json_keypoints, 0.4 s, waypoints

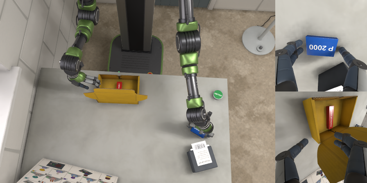R 538 -181 121, 13 57 -81, -2 82 57, 69, tips 0 -44 144, 12 42 145, -12 42 145. L 714 417 20, 0 0 -100, 46 89 0, 97, tips 0 58 146, 12 -57 147, -12 -57 147. Base. Camera 969 108 1435, -30 -3 -95, -8 100 -1
{"right": {"points": [522.0, -249.7, 218.0, 538.7, -217.9, 95.1, 536.9, -145.0, 145.9], "thumb": [0.0, -43.7, 143.7], "index": [11.5, 42.2, 144.6], "middle": [-11.5, 42.3, 144.7]}, "left": {"points": [714.1, 416.9, 140.3, 741.0, 469.3, 20.4, 686.4, 365.3, 20.3], "thumb": [0.0, 57.7, 145.9], "index": [11.5, -56.8, 146.8], "middle": [-11.5, -56.7, 146.6]}, "base": [0.0, 0.0, 0.000]}

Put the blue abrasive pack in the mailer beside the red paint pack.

{"right": {"points": [521.5, -249.8, 218.1, 538.2, -217.9, 95.3, 536.3, -145.2, 146.0], "thumb": [0.0, -44.0, 143.2], "index": [11.5, 41.9, 144.5], "middle": [-11.5, 41.9, 144.7]}, "left": {"points": [713.7, 416.7, 139.8, 738.9, 465.5, 19.9, 688.2, 368.9, 19.6], "thumb": [0.0, 54.2, 145.9], "index": [11.5, -52.8, 146.8], "middle": [-11.5, -52.2, 146.6]}}
